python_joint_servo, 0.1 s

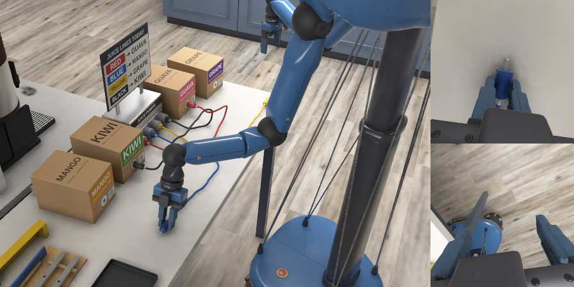R joints 18 28 81 0 -108 -18, 568 -378 121, 0 0 -100, 0 -100 0, 94. L joints 62 9 88 -13 -82 45, 254 647 17, -9 31 -95, 96 28 0, 22. Torso joints 780. Base. Camera -500 1380 1133, 49 -62 -61, -78 -63 2
right.servo_j([0.322, 0.483, 1.407, 0.000, -1.890, -0.322])
right.gripper.move(0.094)
left.servo_j([1.079, 0.150, 1.528, -0.232, -1.440, 0.779])
left.gripper.move(0.022)
torso.move(0.780)
base.move(0.000, 0.000, 0.000)

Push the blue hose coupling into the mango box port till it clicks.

left.servo_j([1.078, 0.150, 1.552, -0.232, -1.463, 0.774])
left.gripper.move(0.000)
